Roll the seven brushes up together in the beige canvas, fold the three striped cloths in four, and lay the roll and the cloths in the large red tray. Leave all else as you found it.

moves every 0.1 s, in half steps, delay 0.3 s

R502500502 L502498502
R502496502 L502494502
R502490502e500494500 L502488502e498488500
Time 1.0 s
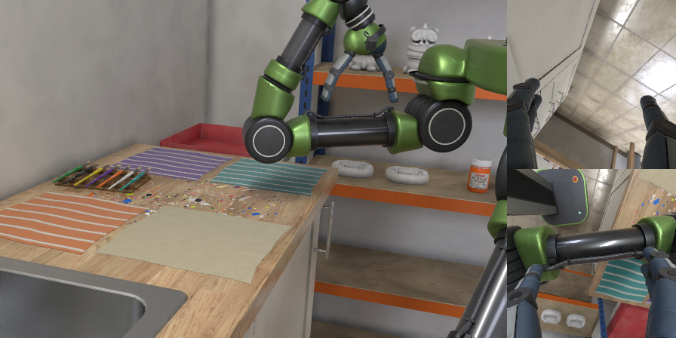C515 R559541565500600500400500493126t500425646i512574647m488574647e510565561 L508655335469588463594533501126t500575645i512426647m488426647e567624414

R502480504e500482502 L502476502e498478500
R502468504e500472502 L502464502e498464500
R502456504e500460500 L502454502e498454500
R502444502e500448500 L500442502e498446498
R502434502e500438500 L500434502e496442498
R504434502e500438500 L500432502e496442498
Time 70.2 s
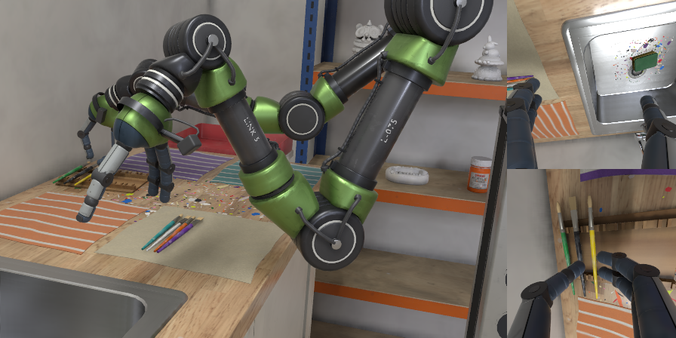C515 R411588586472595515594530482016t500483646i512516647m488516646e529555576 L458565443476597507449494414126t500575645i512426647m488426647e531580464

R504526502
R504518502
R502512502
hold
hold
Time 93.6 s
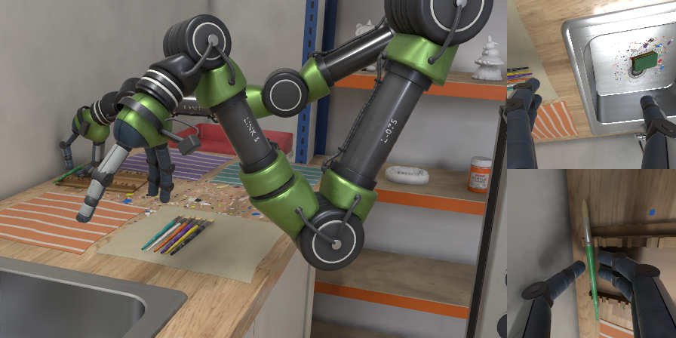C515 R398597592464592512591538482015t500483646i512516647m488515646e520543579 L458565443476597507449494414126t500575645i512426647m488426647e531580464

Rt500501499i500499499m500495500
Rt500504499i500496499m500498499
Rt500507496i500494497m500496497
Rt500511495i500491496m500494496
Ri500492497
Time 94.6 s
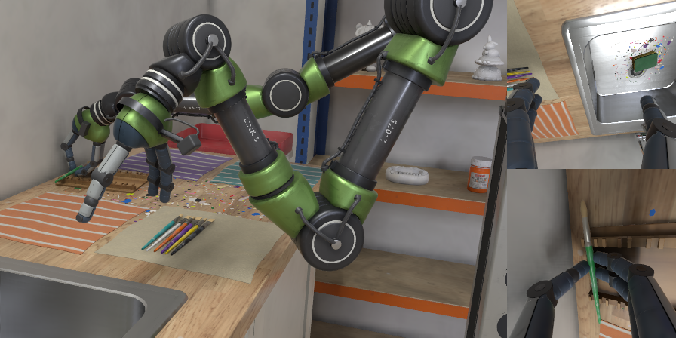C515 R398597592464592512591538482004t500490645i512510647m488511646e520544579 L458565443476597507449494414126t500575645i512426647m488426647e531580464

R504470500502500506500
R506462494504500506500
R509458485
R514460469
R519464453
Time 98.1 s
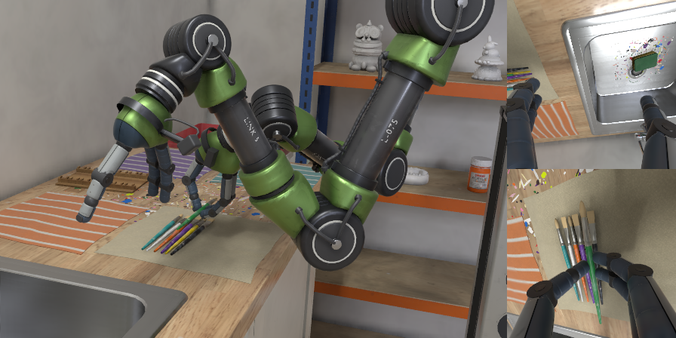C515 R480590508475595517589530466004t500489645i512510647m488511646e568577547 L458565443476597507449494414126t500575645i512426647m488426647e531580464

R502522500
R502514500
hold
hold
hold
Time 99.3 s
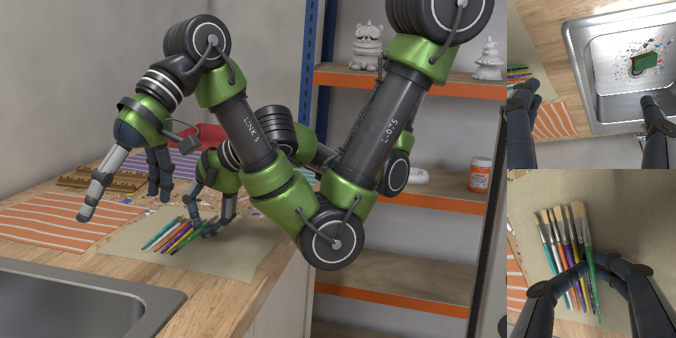C515 R481597506475596516589529465004t500489645i512510647m488511646e569578547 L458565443476597507449494414126t500575645i512426647m488426647e531580464

Rt500497500i500504500m500502500
hold
hold
hold
hold
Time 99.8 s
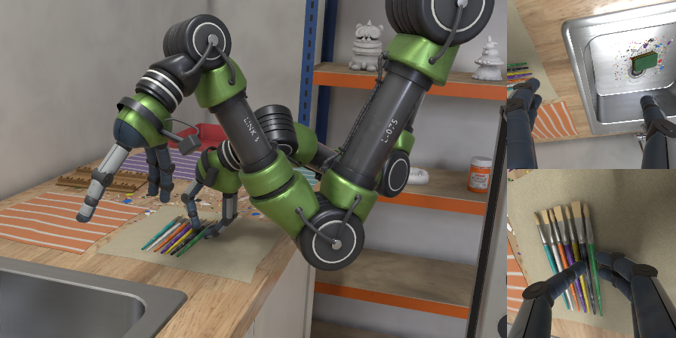C515 R481597506475596516589529465014t500484645i512515647m488515646e569578547 L458565443476597507449494414126t500575645i512426647m488426647e531580464

R502494502 L502494502
R502482502e500484498 L502482502e500484500
R502466502e500466498 L502464502e500466500
R502448502e498450498 L504446502e498450500
R504434502e496444496 L504434502e492442499
R504432502e496442496 L504432502e490442499
R502440500e498444498 L502438500e496444498
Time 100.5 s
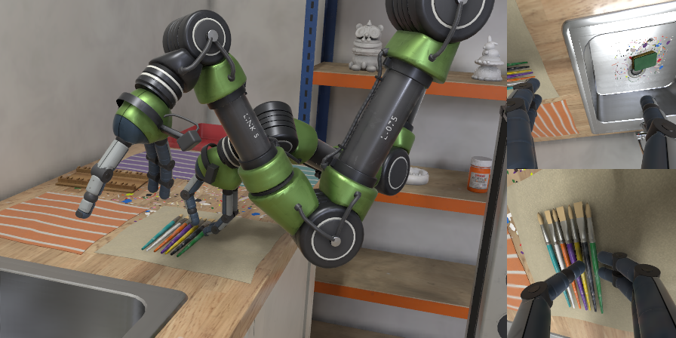C515 R481596506475596516589529465016t500483645i512516647m488515646e569575547 L458563443476597507449494414126t500575645i512426647m488426647e531578464

R502444500e498444498 L502442500e498444500
R502444500e498444498 L502444500e500444500
R504446502e500444500 L504446502e502446500
R504456502e502446502 L504456502e512450503
hold
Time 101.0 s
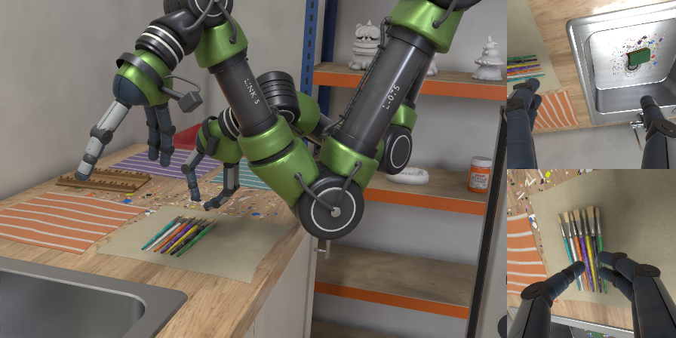C515 R481583506475596516589529465016t500483645i512516647m488515646e569564547 L458551443476597507449494414126t500575645i512426647m488426647e530567464

hold
L502496502
hold
hold
hold
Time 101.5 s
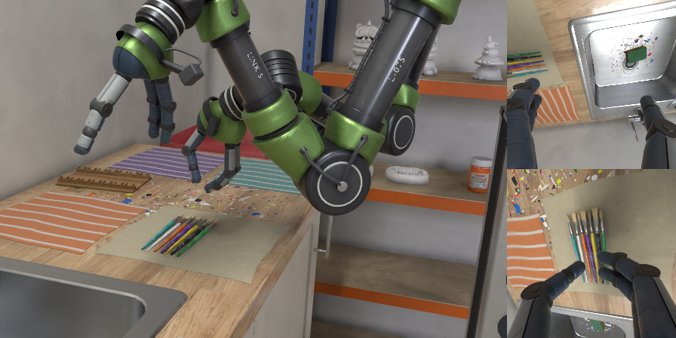C515 R481575506475596516589529465016t500483645i512516647m488515646e570555547 L458542443476597507449494414126t500575645i512426647m488426647e531558464

hold
L504496504
R502498506 L504498506 B500502500
R503498510 L505498510 B500504500
R503498514 L505498512 B499505500
R505498516 L505498516 B499507500
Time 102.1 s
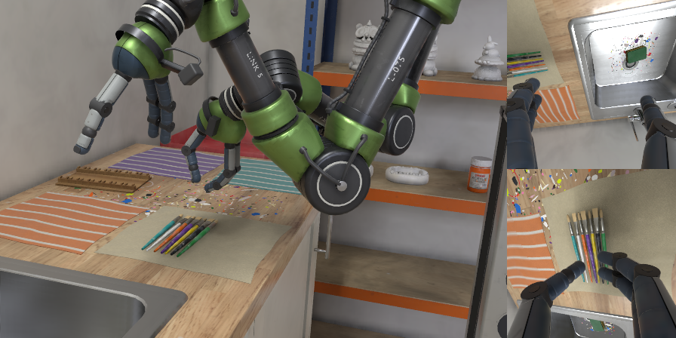C515 R481575506475596516589529465016t500483645i512516647m488515646e570555547 L458542443476597507449494414126t500575645i512426647m488426647e531558464

R507498522 L507498522 B499509500
R510500525 L508498528 B499510500
R508500530 L508498530 B498511500
R508498534 L508498534 B498513500
R509498538 L511498537 B498514500
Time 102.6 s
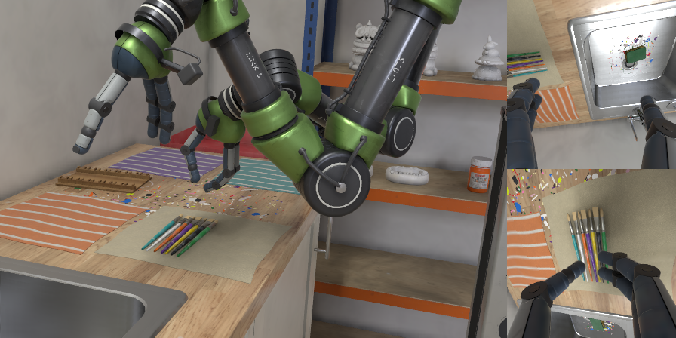C515 R480575506475596516589529465016t500483645i512516647m488515646e570556546 L458542443476597507449494414126t500575645i512426647m488426647e531558462

R511498539 L511498537 B498514500
R509498540 L509498540 B498515500
R511498543 L509498544 B498516499
R511498543 L511498543 B498516499
R511498543 L511498543 B498516500
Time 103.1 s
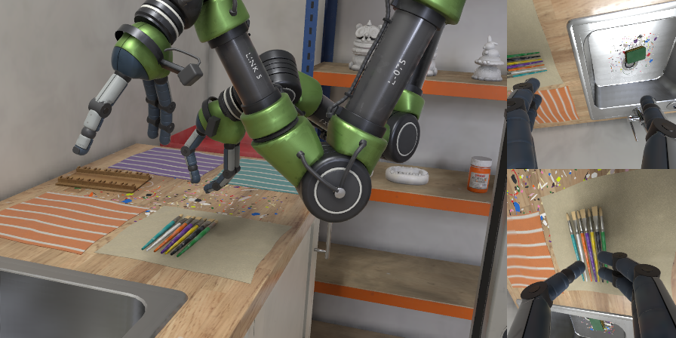C515 R481575505475596516589529465016t500483645i512516647m488515646e571558543 L458542442476597507449494414126t500575645i512426647m488426647e531559458

R511498543 L511498543 B498516500
R511500541 L511498543 B498515500
R511500541 L511498541 B498515500
R509500540 L511498539 B498514500
R509498538 L511498537 B498513500
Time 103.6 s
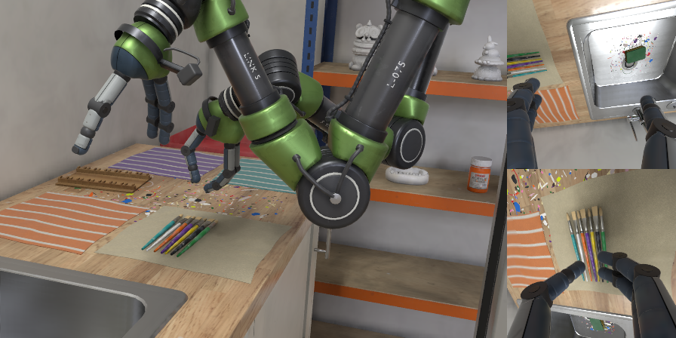C515 R481575506475596516589529465016t500483645i512516647m488515646e573560539 L458542442476597507449494414126t500575645i512426647m488426647e530559453

R508498534 L508498534 B499512500
R508498530 L508498532 B499511500
R506498528 L506498528 B499509500
R508498524 L506498524 B499507500
R507498520 L507496520 B499506500
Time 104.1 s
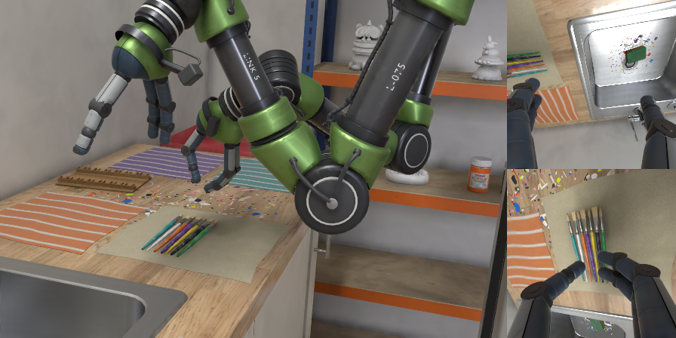C515 R481575506475596516589529465016t500483645i512516647m488515646e575562536 L458542443476597507449494414126t500575645i512426647m488426647e530559448

R505500516 L507496516 B499505500
hold
hold
R502498504
hold
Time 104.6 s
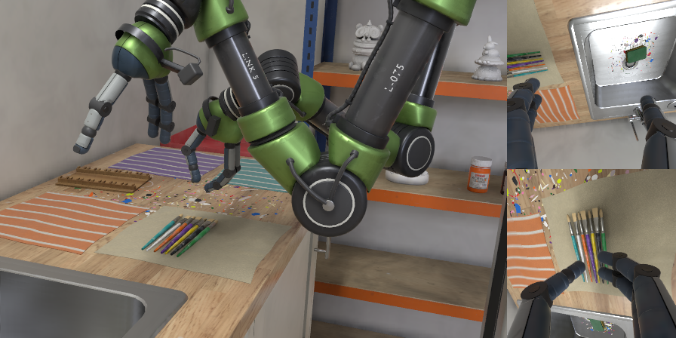C515 R481575506475596516589529465016t500483645i512516647m488515646e576562534 L458542443476597507449494414126t500575645i512426647m488426647e529559446

R504498502
hold
hold
hold
hold
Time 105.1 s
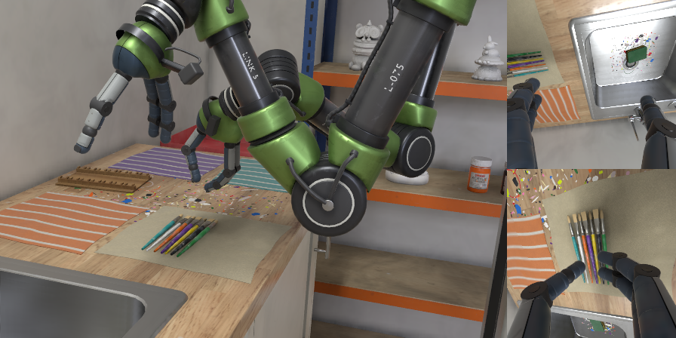C515 R481575507475596516589529465016t500483645i512516647m488515646e576562534 L458542444476597507449494414126t500575645i512426647m488426647e529559446

hold
R502498502
R500498506504500502500
R495496512508500503500
R491494521515498507500
R486490529519496509500
R482486537525496512500
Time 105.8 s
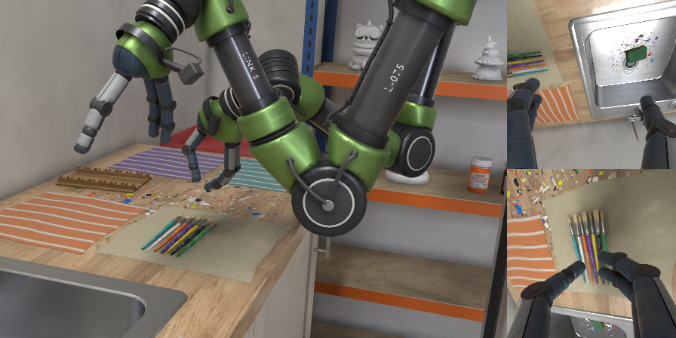C515 R481575507475595517589530465016t500483645i512516647m488515646e576562534 L458542443476597507449494414126t500575645i512426647m488426647e529559446

R477482546533496514500
R475476552541494515500
R474470556547494517500
R472460560553492518500
R472450560561490520500
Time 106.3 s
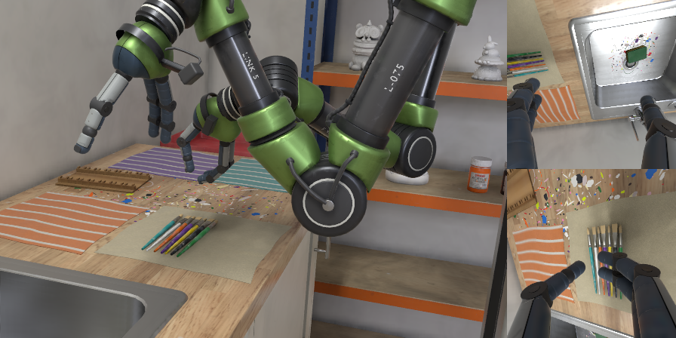C515 R477573513469590530588539472016t500483645i512516647m488515646e577563535 L458542443476597507449494414126t500575645i512426647m488426647e529559446

R472440560569490519500
R476432554577488519500
R479422544585488518500
R482414531593488516500
R485406513601486515500
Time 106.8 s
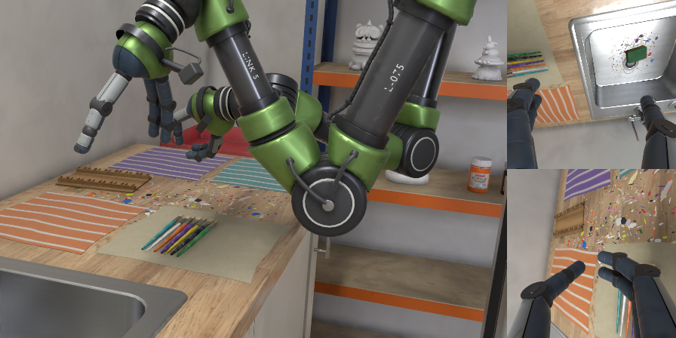C515 R470562527455564562582558500016t500483645i512516647m488515646e579563536 L458542443476597507449494414126t500575645i512426647m488426647e529559446

R489404493609486513500
R494406468615486510500
R498412444621486508500
R502426416627486506500
R505446389633486505500
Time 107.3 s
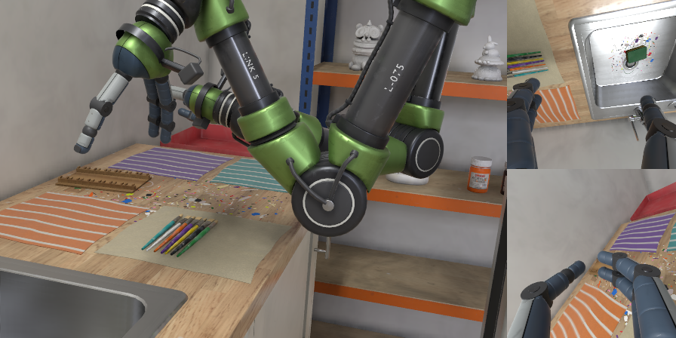C515 R466543532444506582574549546016t500483645i512516647m488515646e582564538 L458542443476597507449494414126t500575645i512426647m488426647e529559446

R509476367638486503500
R512508349644486500500
R515542335650488500500
R512574327656486500500
R505594331662486501500
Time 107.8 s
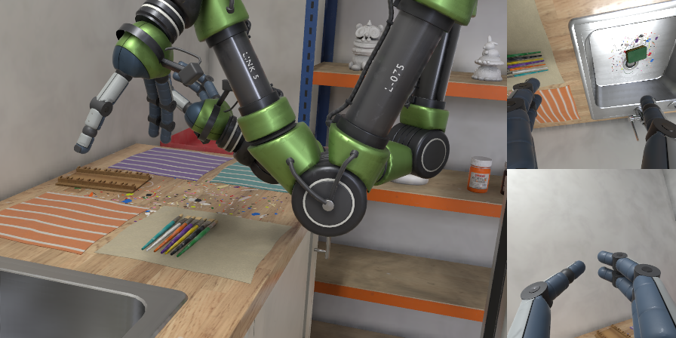C515 R466529511438439549567492574016t500483645i512516647m488515646e586564541 L458542443476597507449494414126t500575645i512426647m488426647e529559446

R490598352660488501500
R474596387654492502500
R465590424646492502500
R461590461640492499500
R460598499636492495500
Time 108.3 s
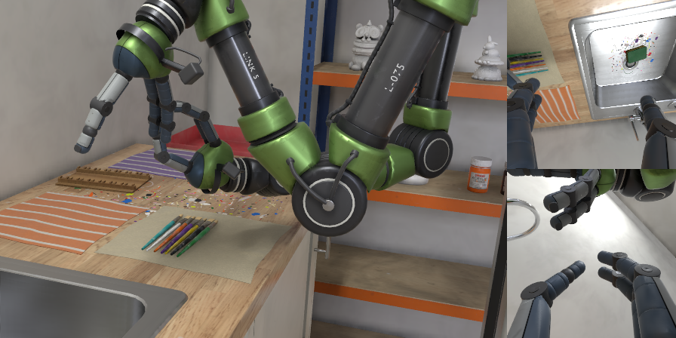C515 R466544475438431463562428529016t500483645i512516647m488515646e588565542 L458542443476597507449494414126t500575645i512426647m488426647e529559446

R462600537632494489500
R469600570629494485500
R476588596625492482500
R485570611619488482500
R495546611607482485500
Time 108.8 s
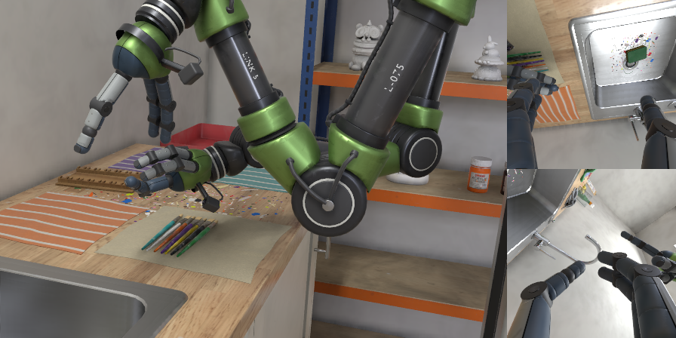C515 R458566470441496420562433458016t500483645i512516647m488515646e582564541 L458542443476597507449494414126t500575645i512426647m488426647e529559446

R503526602595476488500
R506508594583472488500
R510498588575470487500
R510490586569470487500
R512486583563470488500
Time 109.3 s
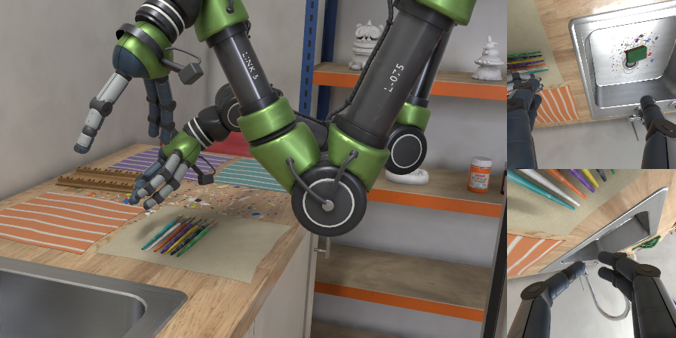C515 R455579489450557434563471428016t500483645i512516647m488515646e574562539 L458542443476597507449494414126t500575645i512426647m488426647e529559446

R513482581559472486500
R515480579553474486500
R517476575549476485500
R517476571545476485500
R516474565539478485500
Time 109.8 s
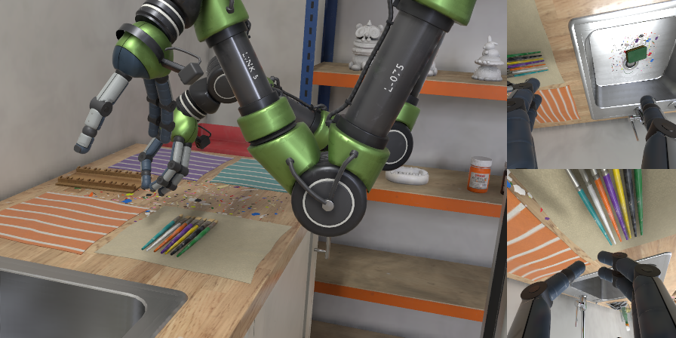C515 R457578510470588464578501437016t500483645i512516647m488515646e567560539 L458542443476597507449494414126t500575645i512426647m488426647e529559446

R514476559535480488500
R516478553531484488500
R513478545527486488500
R513480539521488491500
R510482531517490491500
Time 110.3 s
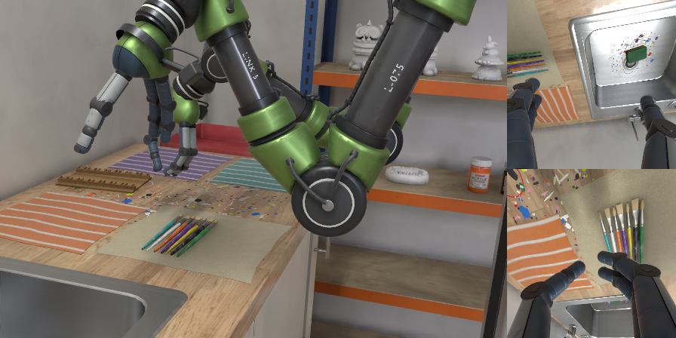C515 R460574523482597486586509451016t500483645i512516647m488515646e562559539 L458542443476597507449494414126t500575645i512426647m488426647e529559446

R510486525514492493500
R507490518510496495500
hold
hold
hold
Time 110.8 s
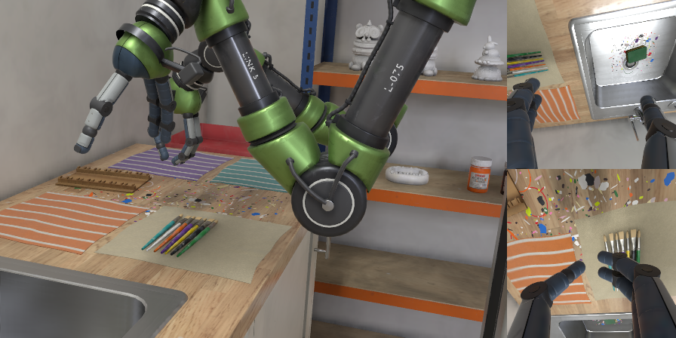C515 R463570531490599501591510460016t500483645i512516647m488515646e559558539 L458542443476597507449494414126t500575645i512426647m488426647e529559446

hold
R502498502
R504498506 B500502500
R507498512 B500505500
R507498518 B500508500
R507500520 B499510500
R510500525 B499512500
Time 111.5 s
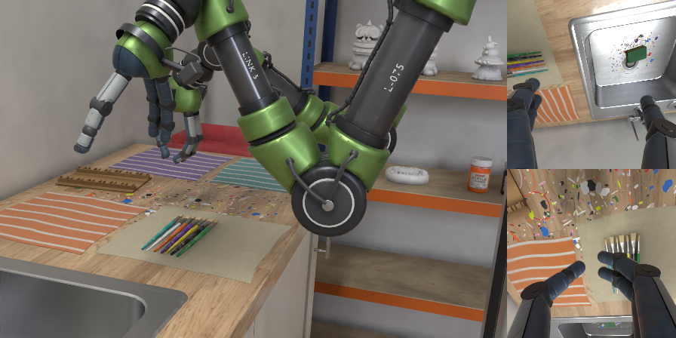C515 R463570532490600503591510461016t500483645i512516647m488515646e559558539 L458542443476597507449494414126t500575645i512426647m488426647e529559446

R512500529 B500513500
R512498535 B500514500
R511498537 B499515500
R513498539 B499515500
R515498537 B499515500
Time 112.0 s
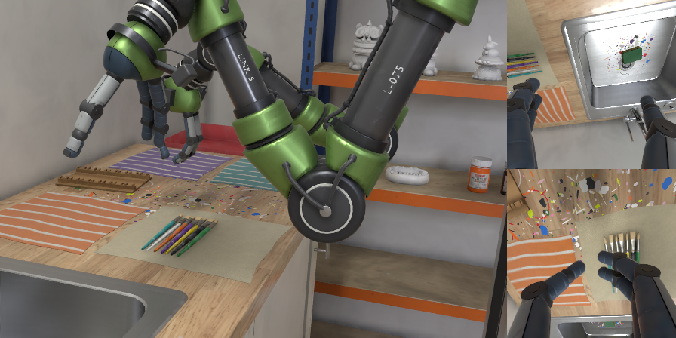C515 R463570531490600503591510461016t500483645i512516647m488515646e559558535 L456542437476597507449494414126t500575645i512426647m488426647e528559441

R513498537 B500514500
R512500535 B500513500
R510500531 B499511500
R510500527 B499509500
R509498519 B500506500
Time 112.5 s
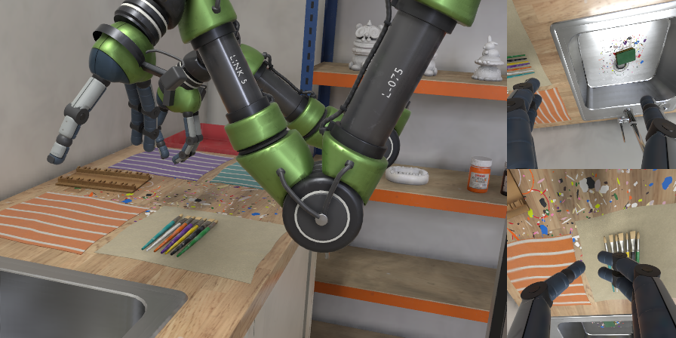C515 R463570531490599503591510461016t500483645i512516647m488515646e559559530 L454542429476597507449494414126t500575645i512426647m488426647e526559433

R507498514 B500504500
hold
hold
hold
hold
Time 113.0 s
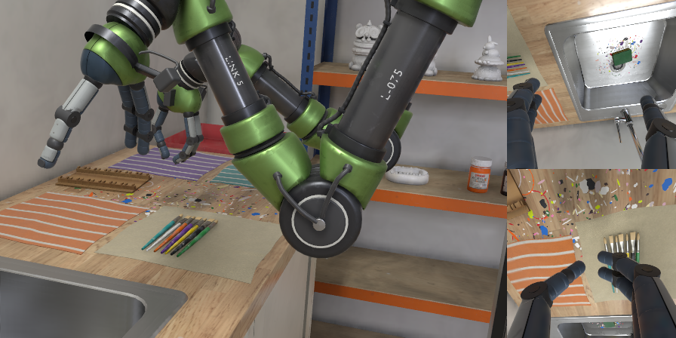C515 R463570532491600503591510461016t500483645i512516647m488515646e559560527 L453542425476597507449494414126t500575645i512426647m488426647e524559429

hold
hold
R502500500t500495500i500504499m500505500 L505504510498504500500t500491500i500509500m500509500
L505510522498510500500t500488500i500512500m500512500
R502502500500498498500 L506516536496516500500t500489500i500511500m500511500
R500504502i500502500 L507522548496522500500t500489499i500511499m500511499
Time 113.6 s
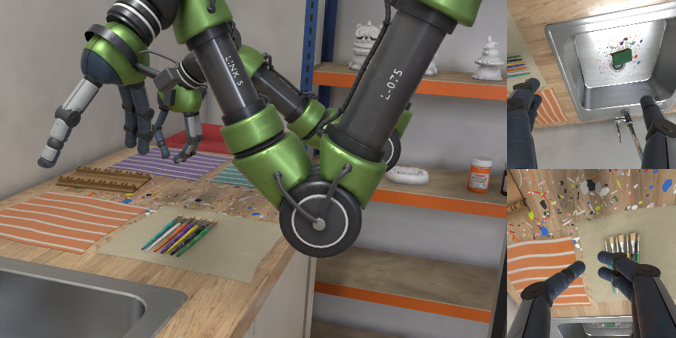C515 R463570532491600503591510461016t500483645i512517647m488516646e559560527 L453542426476597507449494414126t500575645i512426647m488426647e524559428

R500506502 L508526554494524500500t500489500i500511500m500511500
R500506500500498498500 L510528555494526500500t500489500i500511500m500511500
R500506500 L508526556494526500500t500488500i500512500m500512500
R500506500500498498500 L508528556494526500500t500489500i500512500m500512500
R500506500 L506528556494528500500t500489500i500512500m500512500
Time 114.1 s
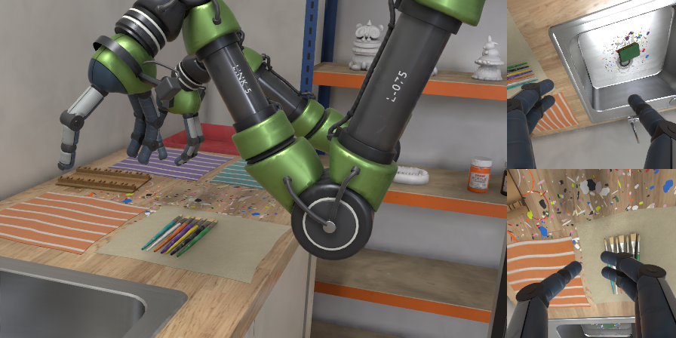C515 R463571532491600503592509461025t500478645i512520646m488520646e559560527 L454546434477597507438491422094t500556646i512445647m488445647e529561430

R500506500500498498500 L506528556494528500500t500488500i500512500m500512500
R500504500 L506528556494528500500t500488500i500512500m500512500
R500504500498496498500 L504528556494528500500t500488500i500512500m500512500
R500506500 L504528556494528500500t500488500i500512500m500512500
R500506500 L502528556494530500500t500488500i500512500m500512500
